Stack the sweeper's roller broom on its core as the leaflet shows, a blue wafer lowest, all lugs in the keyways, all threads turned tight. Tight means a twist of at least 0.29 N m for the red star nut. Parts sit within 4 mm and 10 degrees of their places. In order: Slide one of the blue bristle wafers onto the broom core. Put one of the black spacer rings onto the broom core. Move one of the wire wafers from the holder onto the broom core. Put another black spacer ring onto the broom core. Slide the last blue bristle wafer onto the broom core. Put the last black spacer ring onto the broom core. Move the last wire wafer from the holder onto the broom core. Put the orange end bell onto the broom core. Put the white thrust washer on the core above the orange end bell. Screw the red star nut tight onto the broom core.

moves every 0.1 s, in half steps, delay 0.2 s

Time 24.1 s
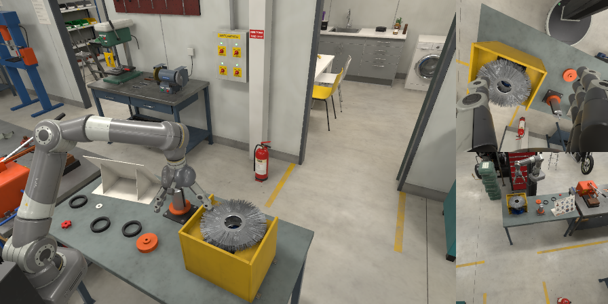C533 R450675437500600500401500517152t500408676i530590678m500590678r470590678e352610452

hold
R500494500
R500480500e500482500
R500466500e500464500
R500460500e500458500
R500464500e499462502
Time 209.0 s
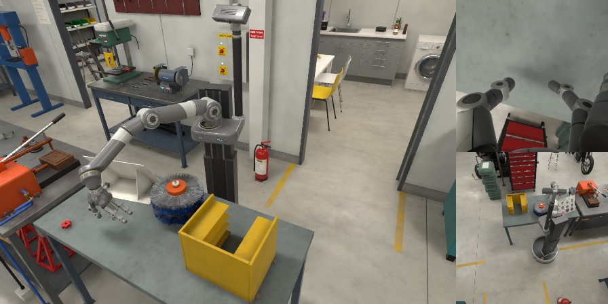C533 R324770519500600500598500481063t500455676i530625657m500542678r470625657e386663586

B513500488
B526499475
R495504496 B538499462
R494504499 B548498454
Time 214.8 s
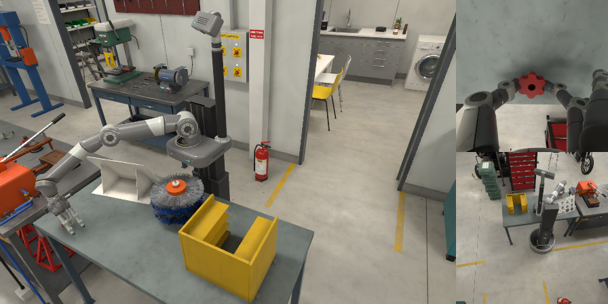C533 R260786529500600500586500448037t500468676i530611668m500528677r470609668e339670568

R580456495501480498500i500495503r500492505
R590458493501478498500r500493504
R592458494501474498500i500498501
R594458495499472497500i500499500r500498501
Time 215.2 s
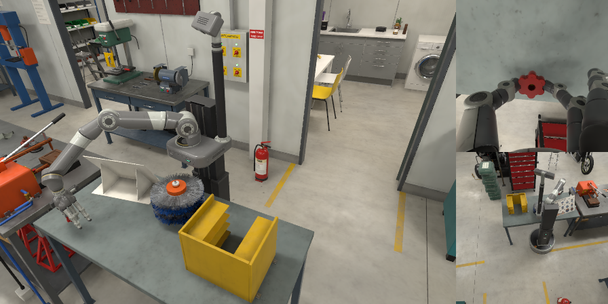C533 R275776528499600500591501459037t500468676i530604672m500528677r470600674e344646571

R596460495499470497500
R597458494501468498500i500498501r500499500
R595458493501466498500i500496502
R593456492501466498500
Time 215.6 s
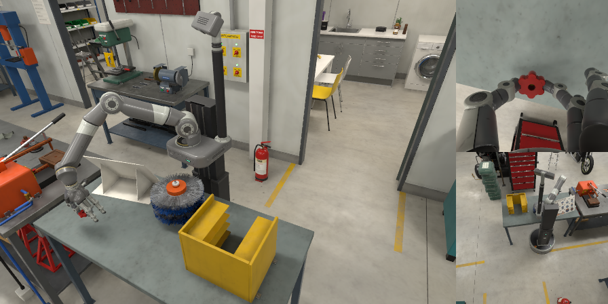C533 R296767527499600499598501481037t500468676i530602673m500528677r470597676e353628575

R591454491502466496500r500498500
R588450488502466496500
R587448487501466498500i500498501
R587446487501468498500
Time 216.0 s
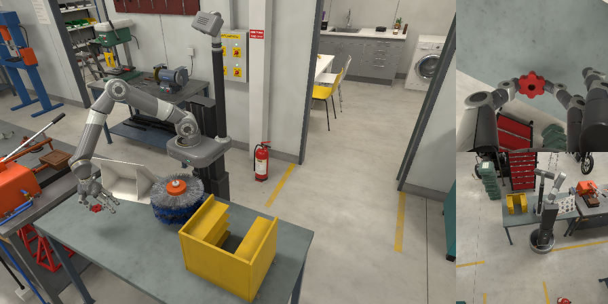C533 R317757525499600500600501507037t500468676i530598675m500528677r470595676e363614577

R585444486501470498500
R581440484501470498500
R580438481501472498500
R580436481500474496500
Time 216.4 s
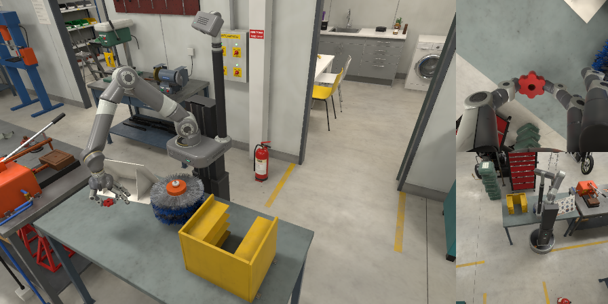C533 R336744523499600500595501532037t500468676i530597676m500528677r470594676e376602580

R579436480500474496500
R570438481501478498500
R562446483501482498500
R547458485501486498500
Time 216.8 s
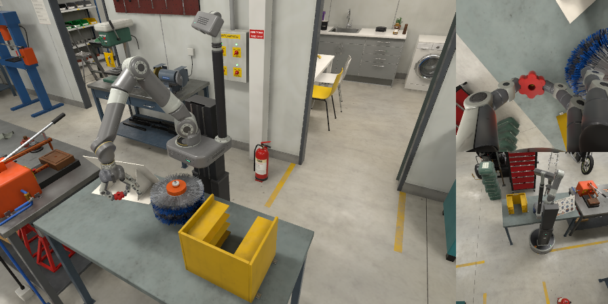C533 R356728519499600500585501552037t500468676i530597676m500528677r470594676e391593584

R529472490501490498500
R514486494
R504494497
hold
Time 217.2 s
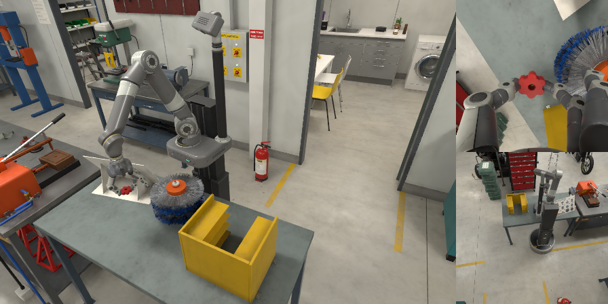C533 R363722517499600500581501559037t500468676i530597676m500528677r470594676e398590585

hold
hold
B497500502
B487500508
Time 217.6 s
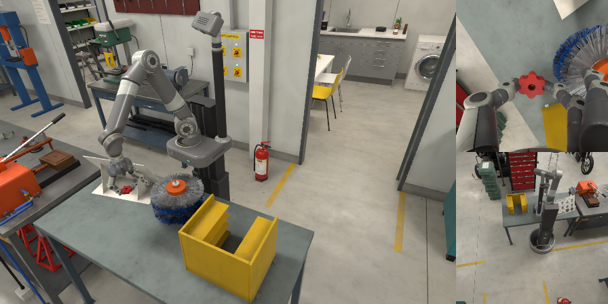C533 R363722516500600500581500559037t500468676i530597676m500528677r470594676e398590585

B474500516
B462499523
B452499529
B445498533
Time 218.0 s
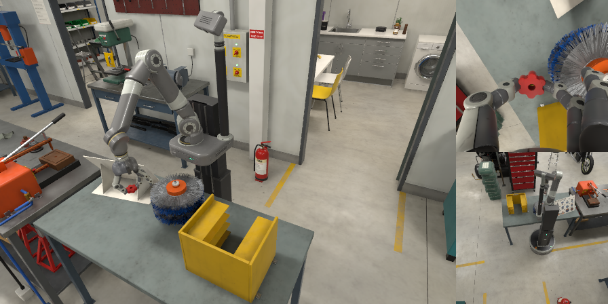C533 R374722521500600500578500562037t500468676i530597676m500528677r470594676e405590592

R502500501 B441498536
B440498535
B443498534
B449499531
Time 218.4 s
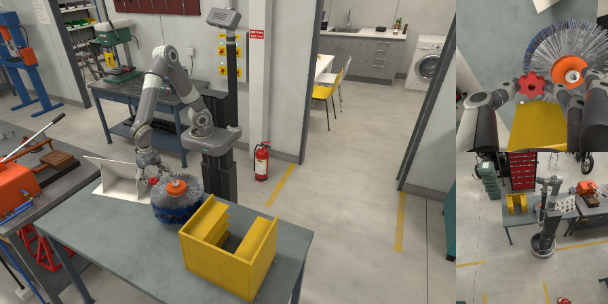C533 R401722539500600500570500571037t500468676i530597676m500528677r470594676e421590609

B457499525
B469499520
B482500511
R495502496
